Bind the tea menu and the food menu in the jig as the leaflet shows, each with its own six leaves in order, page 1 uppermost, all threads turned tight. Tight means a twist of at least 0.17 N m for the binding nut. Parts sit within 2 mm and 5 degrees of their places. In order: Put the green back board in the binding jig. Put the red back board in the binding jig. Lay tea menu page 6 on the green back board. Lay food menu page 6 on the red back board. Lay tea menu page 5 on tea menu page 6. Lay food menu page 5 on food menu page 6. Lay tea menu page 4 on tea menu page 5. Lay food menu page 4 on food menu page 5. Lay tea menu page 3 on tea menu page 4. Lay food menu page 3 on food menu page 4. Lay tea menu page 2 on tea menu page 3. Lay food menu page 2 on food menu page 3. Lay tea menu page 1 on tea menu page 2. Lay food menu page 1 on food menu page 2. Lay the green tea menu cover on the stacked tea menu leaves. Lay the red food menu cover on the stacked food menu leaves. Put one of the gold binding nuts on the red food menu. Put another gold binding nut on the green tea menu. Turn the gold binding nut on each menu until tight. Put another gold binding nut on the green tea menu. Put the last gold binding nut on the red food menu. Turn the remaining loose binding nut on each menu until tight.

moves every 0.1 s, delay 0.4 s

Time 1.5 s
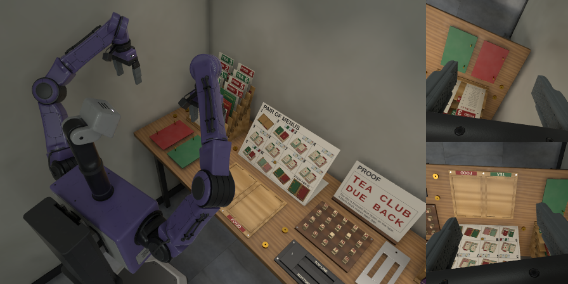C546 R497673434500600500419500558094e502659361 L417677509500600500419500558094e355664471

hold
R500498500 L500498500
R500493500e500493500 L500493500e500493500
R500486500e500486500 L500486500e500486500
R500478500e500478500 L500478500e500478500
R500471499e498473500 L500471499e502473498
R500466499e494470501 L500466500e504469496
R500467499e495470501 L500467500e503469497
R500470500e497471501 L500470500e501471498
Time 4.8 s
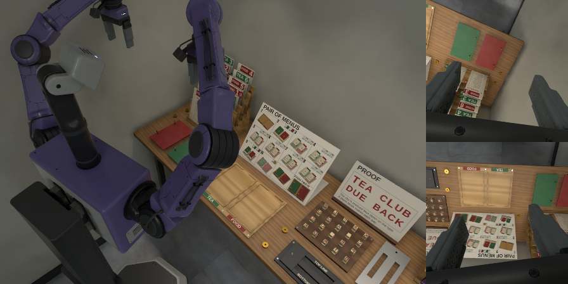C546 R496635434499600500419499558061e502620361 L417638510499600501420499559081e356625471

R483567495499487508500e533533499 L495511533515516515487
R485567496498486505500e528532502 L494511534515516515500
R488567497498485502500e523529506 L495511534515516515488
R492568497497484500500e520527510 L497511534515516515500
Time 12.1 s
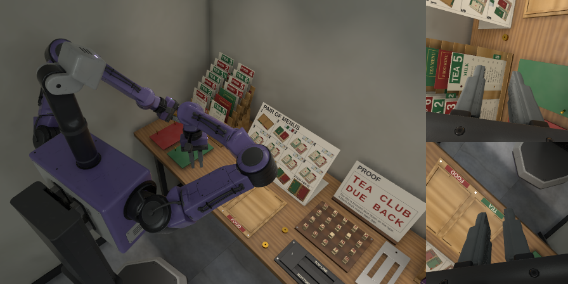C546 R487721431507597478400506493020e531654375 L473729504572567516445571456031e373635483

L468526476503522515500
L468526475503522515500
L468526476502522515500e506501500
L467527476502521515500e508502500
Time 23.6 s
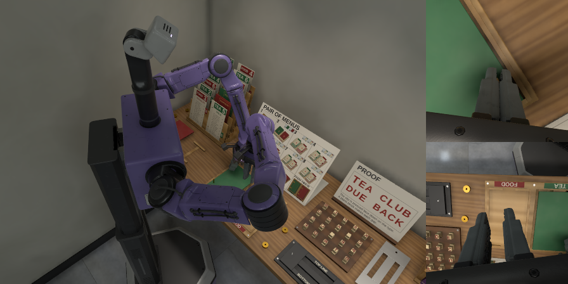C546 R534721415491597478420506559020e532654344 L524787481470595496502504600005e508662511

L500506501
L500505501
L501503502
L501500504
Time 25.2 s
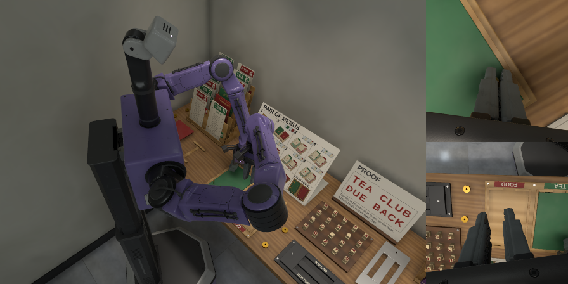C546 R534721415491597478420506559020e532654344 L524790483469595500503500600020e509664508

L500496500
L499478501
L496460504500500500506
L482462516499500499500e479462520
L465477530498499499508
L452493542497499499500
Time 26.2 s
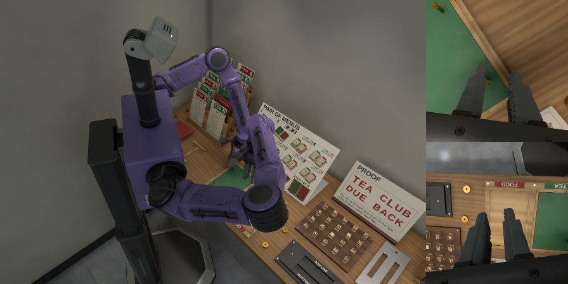C546 R535722415491597479420506559020e532654344 L520779486470596500503501600030e504654512

L447500549e468491534
L448499550499500500500e466492532
L449499552
L450498553
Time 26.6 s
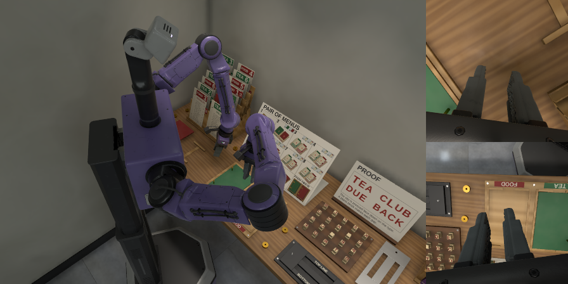C546 R535721415491597478420506559020e532654344 L504780502472596495502505600030e496648524

L450498553501500501500
L450497554502500502500
L451496555503500502500e462494520
L451496557503500502500
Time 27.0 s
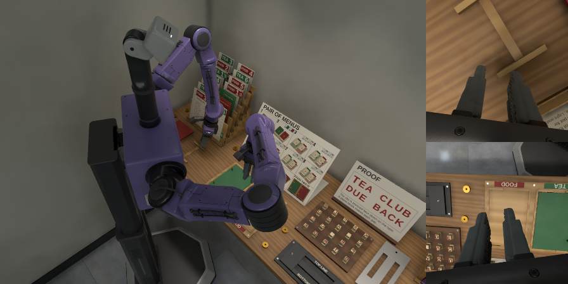C546 R535721415491597479420506559020e532654344 L487779518473596494502507600030e485645535

L452495557504500502500
L452495558504500502500
L454496557505501503500
L459504551e474507513
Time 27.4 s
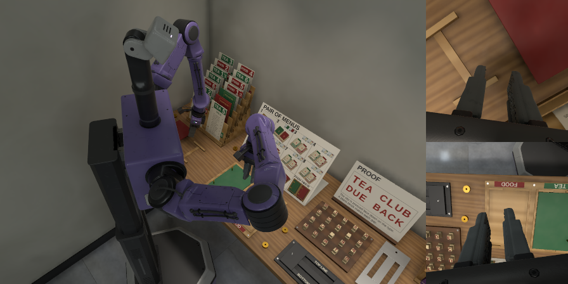C546 R535721415491597479420506559020e532654344 L471779536472596494501507600030e472643543

L466513543504501502500e484515514
L478514529
L489509517502500501500
hold
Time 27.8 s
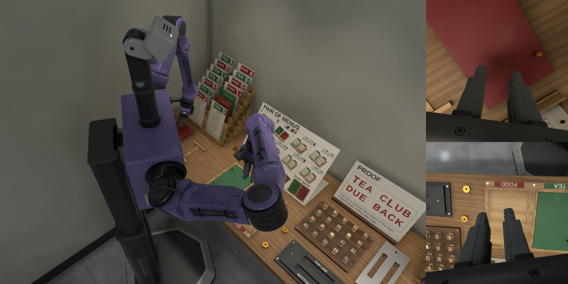C546 R534721415491597479420506559020e532654344 L456777553471596497501504600030e460642548

hold
L500499500
hold
L500504501
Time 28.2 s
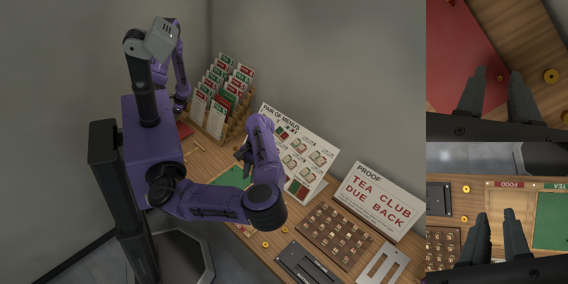C546 R534721415491597478420506559020e532654344 L447781564470595500502501600030e455646552

L501512502
L502519501
L501523500
L501520500
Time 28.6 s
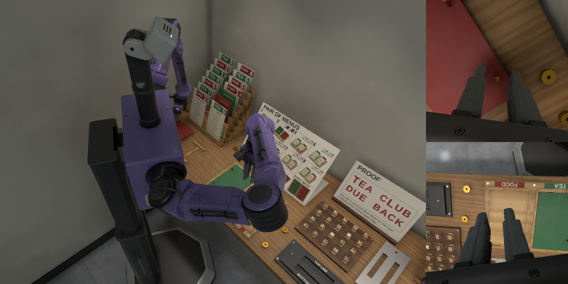C546 R535721415491597479420506559020e532654344 L447781565469595500502500600030e455646552

L500513500
hold
hold
L500500500500500500470
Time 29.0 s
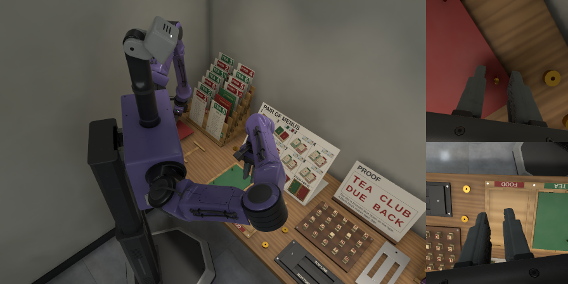C546 R535721415491597478420506559020e532654344 L448786565469595500502500600030e457651554

hold
hold
hold
hold
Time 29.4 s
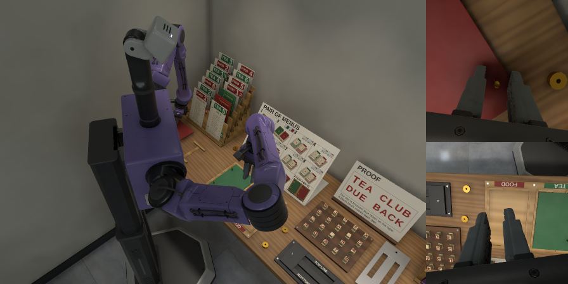C546 R535721415491597478420506559020e532654344 L448789565469595500502500600030e459654555

hold
L504494495
L510484486500499500500
L521477473500497500500e513477484
L531478459500496500500e520478481
L539483448499495500500e528483479
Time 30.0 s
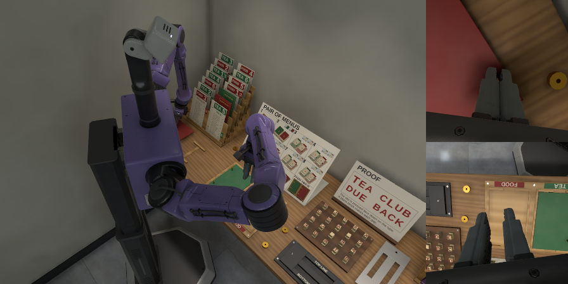C546 R535721415491597478420506559020e532654344 L448789565469595500502500600005e459654555

L543487443499495500500e532489478
L544489442498495500500e532490477
L544490441498494500500e531492476
L544490441498494500500e529493476
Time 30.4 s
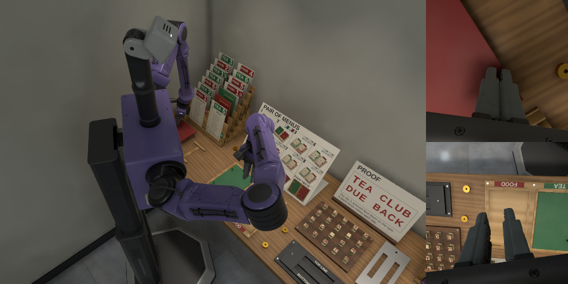C546 R534721415491597478420506559020e532654344 L453784559470595500499500600005e463648551

L544490440498494500500e526495476
L545491441499495500500e525497477
L546493442
L548495444499498499500
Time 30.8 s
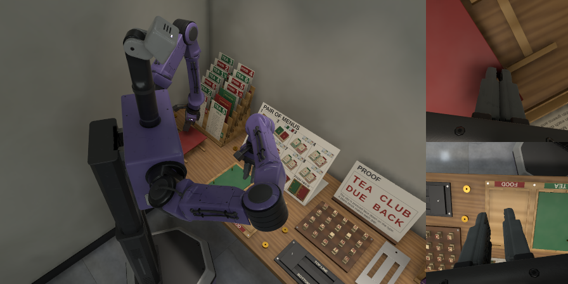C546 R535721415491597478420506559020e532654344 L467780541469595498494500600005e474644543

L549498444498499499500
L550499444
L551500444
L551500445e525514478
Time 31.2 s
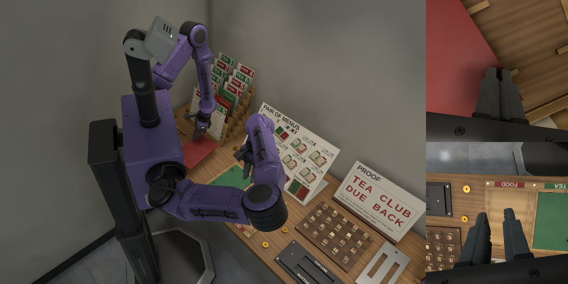C546 R535721415491597478420506559020e532654344 L481777522469595496488500599005e484643534

L551500445498500499500e524516478
L552500445
L552502446498501499500
L553504447498502499500
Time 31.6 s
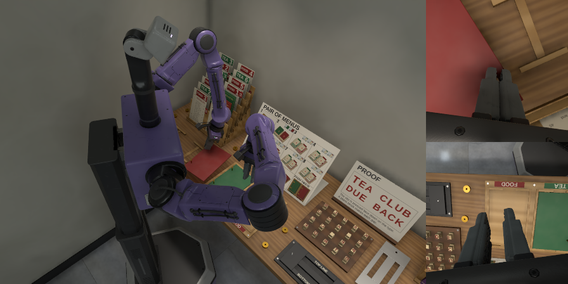C546 R535721415491597478420506559020e532654344 L496777504470595495487501599005e493645524

L554507449498504499500
L555510450498505499500
L555511451498506499500
L555512452498506499500e519541468
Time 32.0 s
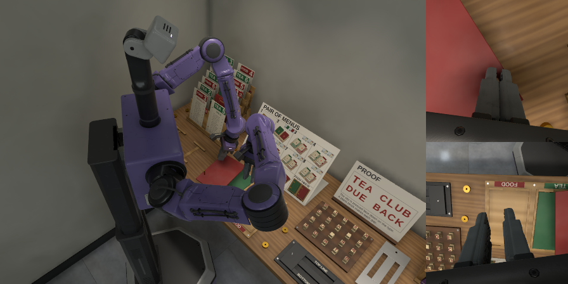C546 R535721415491597478420506559020e532654344 L513777487470595495488502599005e501650516

L555512452498506499500e517545466
L552513455499506499500e513547466
L547515460499506499500
L535515470
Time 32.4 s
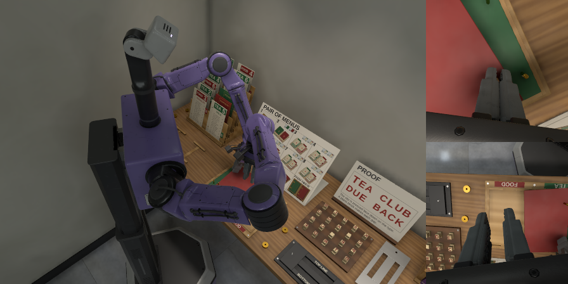C546 R535721415491597478420506559020e532654344 L529780470469595495493503600005e509660505

L521510482
hold
hold
hold
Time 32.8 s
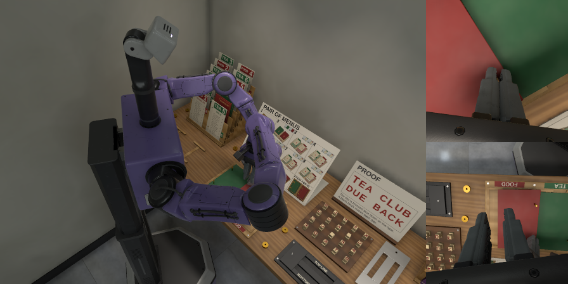C546 R535721415491597478420506559020e532654344 L546784455469595497500503600005e513675494

hold
L502502501499501499500
L503505502
L502507502498501499500
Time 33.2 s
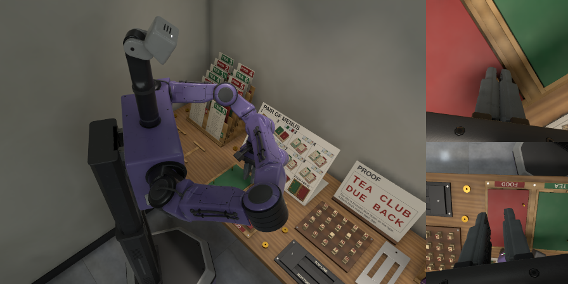C546 R535721415491597478420506559020e532654344 L551787451470595497502504600005e514681489

L501507501
L500504501
L500502502
L500501504
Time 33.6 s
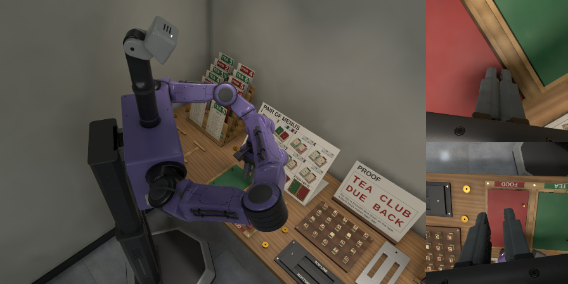C546 R535721415491597478420506559020e532654344 L551787451470595496502504600005e514681489

L500500505
L500500504501500500500
L501500503503500501500
L501501503504500501500
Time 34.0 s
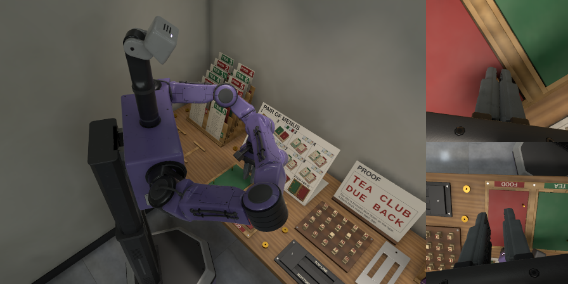C546 R535721415491597478420506559020e532654344 L552789451471596495503506600005e514683489

L501501502504500501500
L501502501
L501502500502500500515
L501502500
